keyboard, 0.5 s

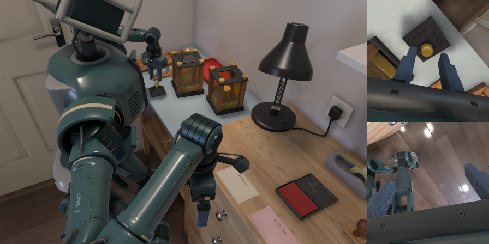R 33 564 366, 0 100 -1, 13 -1 -99, 110. L -133 727 1131, -1 100 1, -85 -1 53, 36. Base. Camera 1597, 0 67 75, 100 0 0

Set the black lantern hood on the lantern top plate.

L> d3 f30 w3
